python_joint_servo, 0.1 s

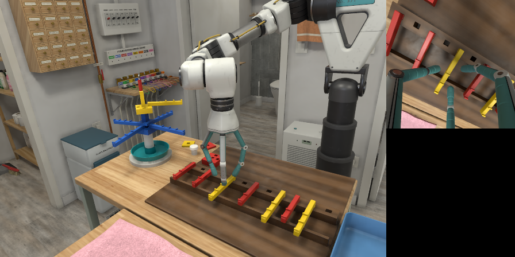R joints 61 37 -64 77 -114 92 124, 591 -184 923, 0 0 -100, 0 100 0, 50, tips 0 -31 199, 27 16 199, -27 15 199. Torso joints 475. Base. Camera 1140 169 1339, -71 -59 -38, -61 79 -7
arm.servo_j([1.064, 0.645, -1.110, 1.338, -1.998, 1.597, 2.161])
arm.gripper.move(0.050)
arm.move_thumb(0.000, -0.031, 0.199)
arm.move_index(0.027, 0.016, 0.199)
arm.move_middle(-0.027, 0.015, 0.199)
torso.move(0.475)
base.move(0.000, 0.000, 0.000)

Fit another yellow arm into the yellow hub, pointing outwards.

arm.servo_j([1.050, 0.639, -1.115, 1.322, -2.007, 1.577, 2.154])
arm.gripper.move(0.045)
arm.move_thumb(0.000, -0.028, 0.199)
arm.move_index(0.024, 0.013, 0.199)
arm.move_middle(-0.025, 0.014, 0.199)
